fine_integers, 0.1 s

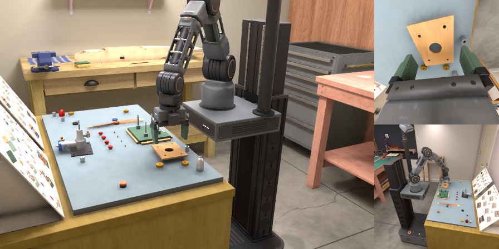R 388 237 85, 0 0 -100, -100 7 0, 94. Base. Camera 852 1285 550, -42 -84 -34, -90 44 2
38829,23715,8464,21377,-22968,-30,9400,0,0,0

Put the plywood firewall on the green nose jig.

38829,23726,8255,21476,-22874,-28,9400,19,0,6
